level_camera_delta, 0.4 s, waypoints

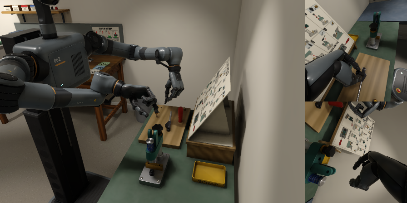R -24 440 720, 54 46 -70, 82 -7 57, 17, tips 17 23 124, 26 70 125, 6 44 75, -13 40 66. L 61 545 1019, -37 92 9, -49 -28 82, 4, tips 16 -31 123, 24 -58 125, 6 -45 64, -14 -43 56. Base. Camera 742, -2 48 87, 100 4 0

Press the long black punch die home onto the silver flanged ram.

R483516592454477493500t500500500i500500500m500500500r500501499 L514446356508484529496t506478493i498522490m500500501r500500500 B500500500
